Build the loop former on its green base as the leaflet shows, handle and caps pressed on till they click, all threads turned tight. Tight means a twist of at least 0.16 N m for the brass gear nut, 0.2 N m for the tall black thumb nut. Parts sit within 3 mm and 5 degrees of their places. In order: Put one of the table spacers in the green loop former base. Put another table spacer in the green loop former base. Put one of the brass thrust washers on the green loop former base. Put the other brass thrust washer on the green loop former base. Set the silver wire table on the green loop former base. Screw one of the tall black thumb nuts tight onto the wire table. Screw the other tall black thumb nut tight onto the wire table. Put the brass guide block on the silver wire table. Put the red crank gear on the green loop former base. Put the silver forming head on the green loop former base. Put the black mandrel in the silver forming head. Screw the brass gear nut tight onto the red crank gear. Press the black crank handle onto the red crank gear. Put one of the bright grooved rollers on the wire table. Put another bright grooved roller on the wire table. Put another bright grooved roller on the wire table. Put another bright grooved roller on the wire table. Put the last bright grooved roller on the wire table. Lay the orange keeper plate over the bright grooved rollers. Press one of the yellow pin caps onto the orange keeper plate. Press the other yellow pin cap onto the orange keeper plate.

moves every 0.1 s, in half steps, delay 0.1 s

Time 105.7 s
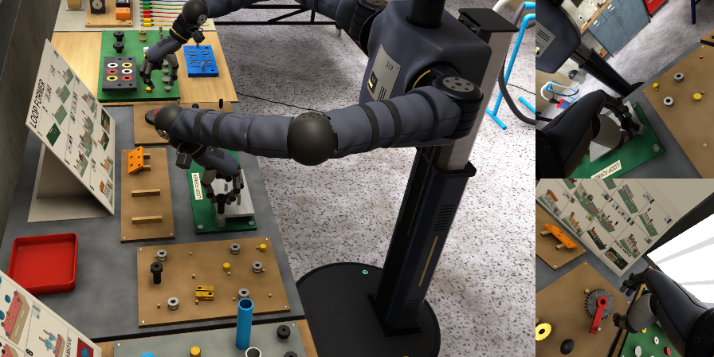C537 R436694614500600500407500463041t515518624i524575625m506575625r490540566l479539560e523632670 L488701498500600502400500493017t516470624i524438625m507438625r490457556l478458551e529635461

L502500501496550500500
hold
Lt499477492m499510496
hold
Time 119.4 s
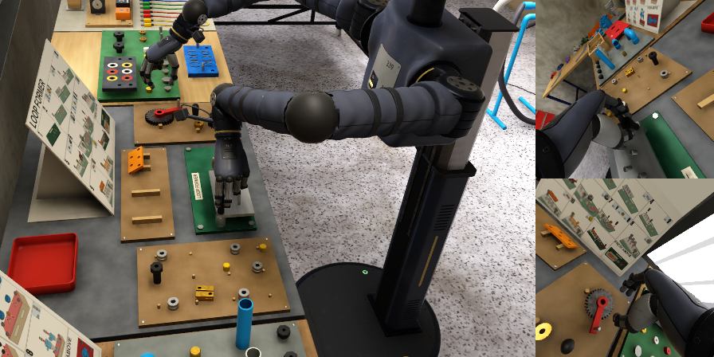C537 R436694614500600500407500463041t515518624i524575625m506575625r490540566l479539560e523632670 L489702498500600500487500599016t516469624i524438626m506438625r490460561l479460556e528625464

L500500500500590500500
L500500500500606500500t504470487m499514493r500499497l500499498e537466449
L501500498500612500500t504467485i497518493m499516493l500499498
L501500498500612500500t505464483i496520492m499517492r500499498l500499498e555476432
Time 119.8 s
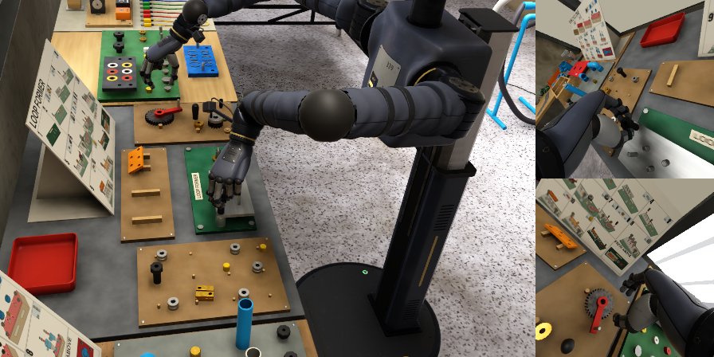C537 R437694614500600500407500463041t515518624i524575625m506575625r490540566l479539560e523633670 L489702498500600500551500586016t515469624i524438626m506439625r490460558l478460553e534619457

L498500499500612500500t504464483r500499498l500499498
L500498500500588500500
L500498500500544500500
Lt500465483i498523491m502514493r499498499
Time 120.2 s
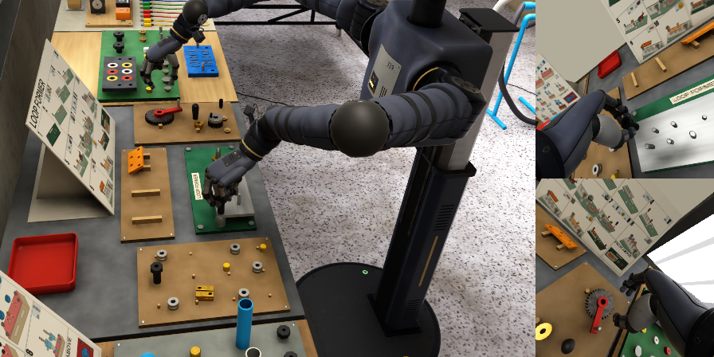C537 R437693614500600500407500463041t515518624i524575625m506575625r490540566l479539560e523632670 L489702497500600500594500533015t519468624i522436626m504441624r490459556l478459551e545616443

hold
Lt497465483
L499500502502524501500
L498500504501568498500e544512458
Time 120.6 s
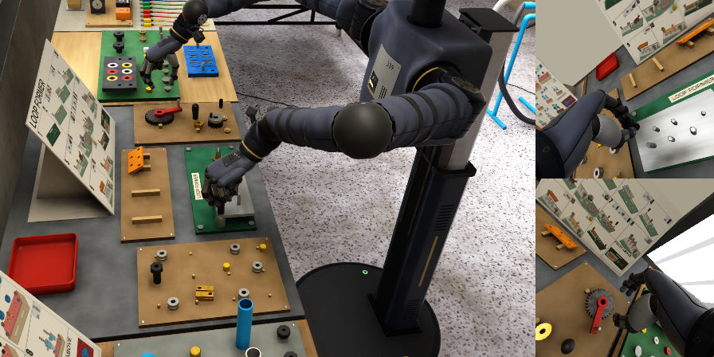C537 R437693614500600500407500463041t515518624i524575625m506575625r490540566l479539560e523632670 L489702497500600500595500530015t519469624i523437626m506440625r489457556l478458551e546616442

L499500502500576500500
L499500502502542501500
L501498503502512501500t496464483i498522491m499514493
L500498504500502500500
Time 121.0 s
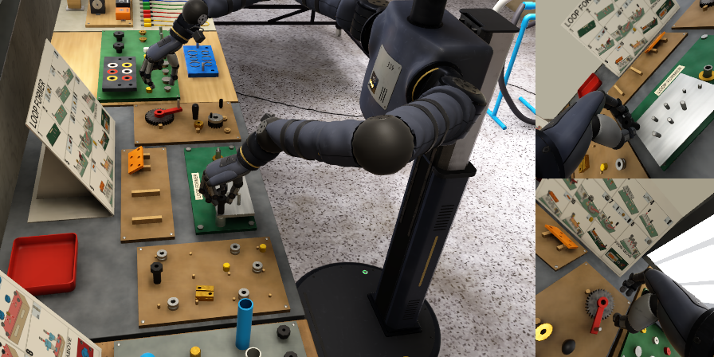C537 R437693614500600500407500463041t515518624i524575625m506575625r490540566l479539560e523632670 L489702497500600500600500492016t519469624i523437626m506441625r489457556l478458551e554618435

hold
L500500504500512500500e504506495
L499500502501534498500i494519492e518516484
L499500502501540498500
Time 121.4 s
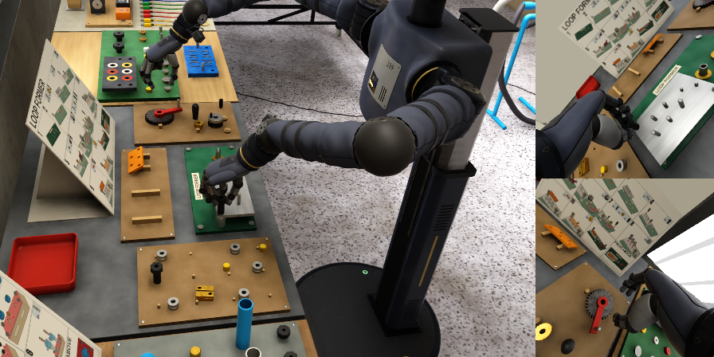C537 R437693614500600500407500463041t515518624i524575625m506575625r490540566l479539560e523632670 L489702497500600500599500485013t514468624i526438626m504441625r489457556l478458551e554618434

Le510510491
Li496522491
L498500504500502500500
hold
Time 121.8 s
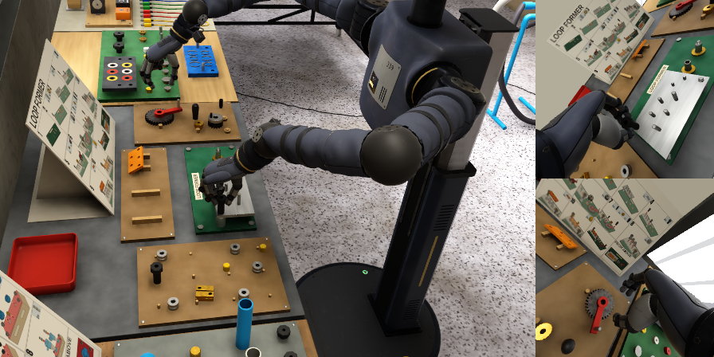C537 R437693614500600500407500463041t515518624i524575625m506575625r490540566l479539560e523632670 L489702497500600500596500471014t516469624i523437626m504442624r489457556l478458551e557620432

hold
L500500504500524500500
L500500504500542500500e509498495
L500500504500534500500
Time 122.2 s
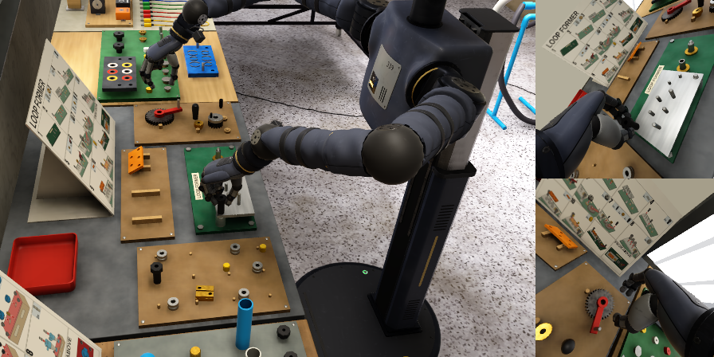C537 R437693614500600500407500463041t515518624i524575625m506575625r490540566l479539560e523632670 L488702497500600500592500461014t517468624i522436626m504442624r489457556l478458551e558620432

Lt496465483i498524490m502511494
hold
hold
L503500508501524498500t494465483i495522491m500510495e502514496
